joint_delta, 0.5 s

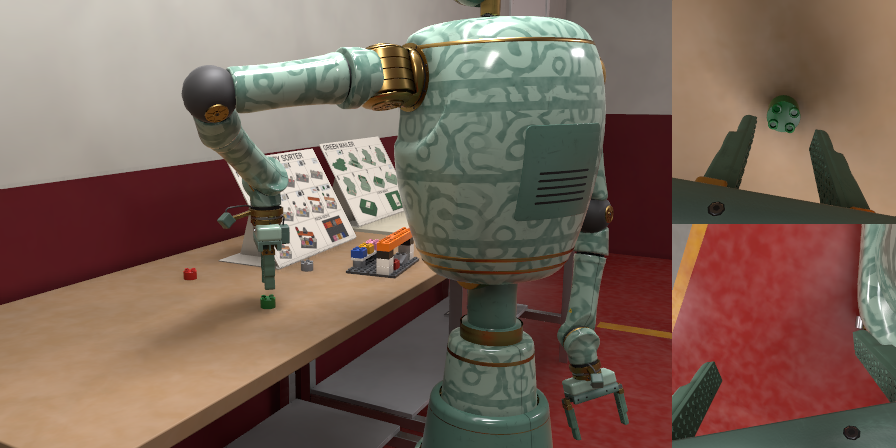R joints 7 21 -107 38 -151 28 -95, -33 -310 538, -26 -14 -96, 30 93 -21, 110. L joints 75 87 -116 127 77 -67 -39, 243 387 917, 0 0 -100, 95 -30 0, 45. Torso joints 441. Base. Camera -1037 937 1301, 86 -48 -19, -49 -87 -1

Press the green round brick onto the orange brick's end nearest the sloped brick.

L455452483442441570506500 B500500500
